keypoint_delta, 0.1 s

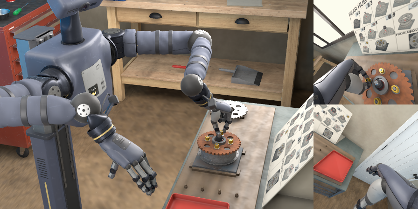R -89 721 933, 0 100 0, 91 0 -42, 96, tips 15 -12 123, 21 106 124, 4 106 125, -13 107 122, -28 104 102. L 194 856 1371, 1 100 0, -92 1 -40, 1, tips 14 -36 125, 16 -58 125, 7 -45 63, -10 -43 56, -22 -42 51. Base. Camera 1826, -2 48 88, 100 4 0

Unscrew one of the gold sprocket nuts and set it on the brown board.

R500500500 L501500500502500501494501498t503484495i503515494m500500500r500500500l501501501 B500500500
